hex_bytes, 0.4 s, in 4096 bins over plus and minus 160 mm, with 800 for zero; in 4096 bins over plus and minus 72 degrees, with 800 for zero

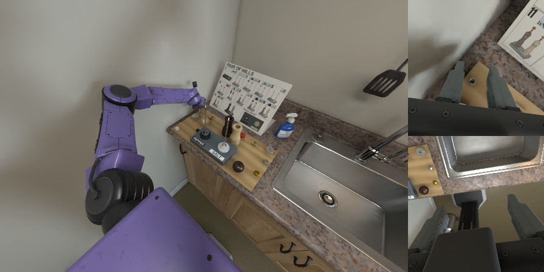R 480 117 170, 0 100 0, 76 0 -66, 94. L -28 531 741, 16 72 68, 98 0 -22, 36. Base. Head 41 49. Camera 603, 0 75 66, 100 0 0

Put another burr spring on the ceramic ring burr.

8008008008008008000006FC7FA9028008008009E5800800800800800
